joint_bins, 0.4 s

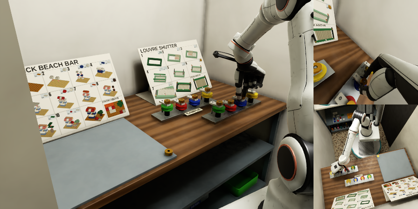R joints 27 23 98 -53 43 59, 614 -369 893, 0 0 -100, 37 -93 0, 15, tips 22 42 176, 23 92 178, 9 63 99, -14 59 88, -31 58 80. Torso joints 427. Base. Camera -155 471 1330, 81 -41 -41, -45 -89 -1

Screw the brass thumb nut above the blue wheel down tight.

128 128 128 128 128 128 3 115 136 128 142 120 128 128 128 128 128 128 128 128 128 128 128 128 128 128
